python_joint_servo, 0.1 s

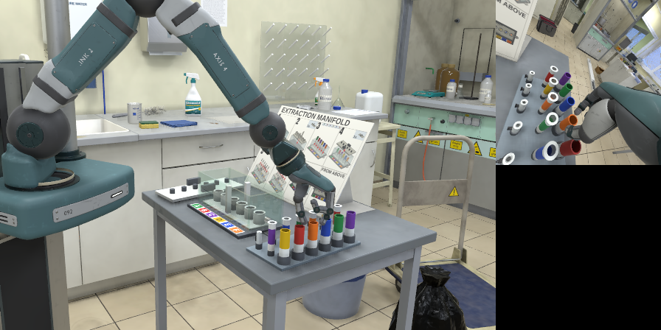R joints -33 32 111 -1 5, 529 321 91, -2 5 -100, 88 48 0, 14, tips 15 26 124, 15 67 125, 7 43 74. Torso joints 670. Base. Camera 827 -632 464, -43 87 -25, 89 45 3
arm.servo_j([-0.568, 0.559, 1.945, -0.010, 0.085])
arm.gripper.move(0.014)
arm.move_thumb(0.015, 0.026, 0.124)
arm.move_index(0.015, 0.067, 0.125)
arm.move_middle(0.007, 0.043, 0.074)
torso.move(0.670)
base.move(0.000, 0.000, 0.000)

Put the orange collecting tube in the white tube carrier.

arm.servo_j([-0.569, 0.572, 1.949, -0.028, 0.086])
arm.gripper.move(0.009)
arm.move_thumb(0.015, 0.029, 0.124)
arm.move_index(0.015, 0.062, 0.125)
